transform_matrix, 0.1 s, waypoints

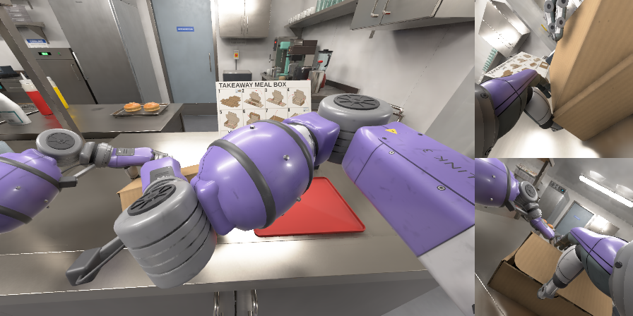R 464 74 1014, 47 11 -87, 85 20 49, 96, tips 16 -11 122, 21 106 124, 4 106 125, -13 107 121. L 611 123 943, 17 -32 -93, -11 93 -34, 60, tips 15 -9 124, 21 -85 126, 4 -84 125, -13 -85 121. Base. Head -14 34. Camera 188 -22 1273, 80 -20 -56, -25 -97 0
right matrix: -0.225 0.852 0.472 0.464 0.974 0.196 0.110 0.074 0.001 0.485 -0.874 1.014; gripper: 0.096; thumb: 0.016 -0.011 0.122; index: 0.021 0.106 0.124; middle: 0.004 0.106 0.125; ring: -0.013 0.107 0.121
left matrix: -0.980 -0.107 0.170 0.611 -0.158 0.933 -0.322 0.123 -0.125 -0.342 -0.931 0.943; gripper: 0.060; thumb: 0.015 -0.009 0.124; index: 0.021 -0.085 0.126; middle: 0.004 -0.084 0.125; ring: -0.013 -0.085 0.121
base: 0.000 0.000 0.000
head: -0.249 0.599

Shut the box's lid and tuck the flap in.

right matrix: -0.215 0.854 0.474 0.492 0.977 0.186 0.108 0.078 0.004 0.486 -0.874 1.032; thumb: 0.015 -0.007 0.123; index: 0.021 0.106 0.125; middle: 0.004 0.107 0.125
left matrix: -0.981 -0.090 0.175 0.610 -0.143 0.936 -0.322 0.121 -0.134 -0.341 -0.930 0.942; index: 0.023 -0.085 0.125
base: 0.000 0.000 0.001
head: -0.241 0.600
